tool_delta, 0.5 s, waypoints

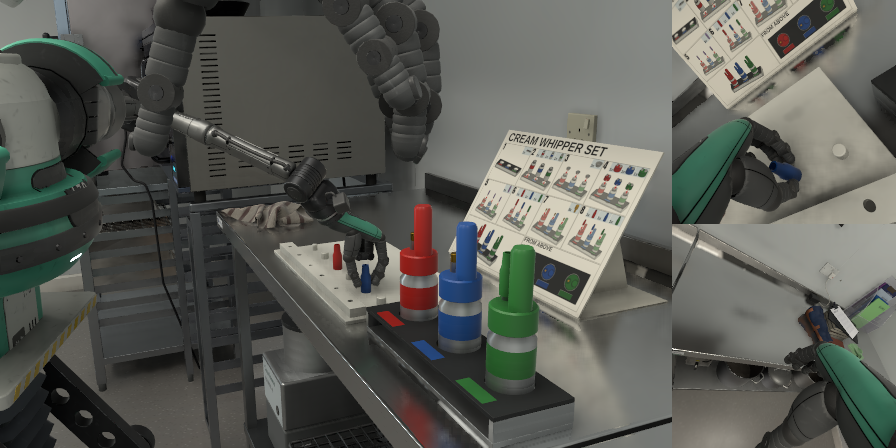R -28 28 287, -1 100 0, 99 1 -13, 96, tips 15 -12 123, 21 106 124, 4 106 125, -13 107 122, -28 104 102. L 42 392 1124, 0 100 -1, -90 0 -43, 17, tips 15 -31 125, 24 -63 126, 7 -63 126, -10 -40 66, -21 -39 59. Base. Camera 426, -1 25 97, 100 3 0

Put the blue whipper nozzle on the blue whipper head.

R500500500 L500500499500500500483t501486496i499508499m499509498r500500499l500499499
